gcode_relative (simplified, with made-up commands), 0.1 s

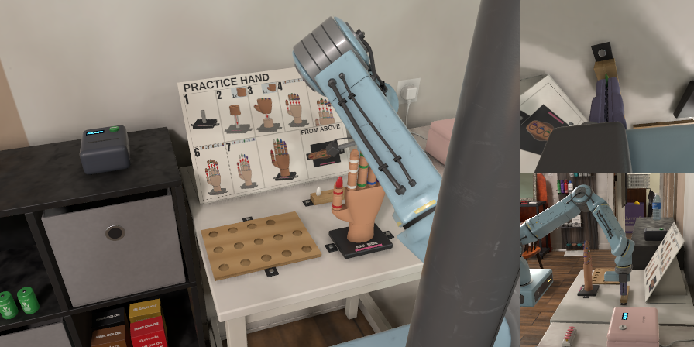R 589 -137 44, 0 0 -100, -100 0 0, 2. Base. Camera -216 359 608, 83 -23 -51, -28 -96 -3

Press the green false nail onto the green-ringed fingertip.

G91 G1 X0.0 Y0.1 Z9.2 A0.0 B0.0 C0.0 S0.0
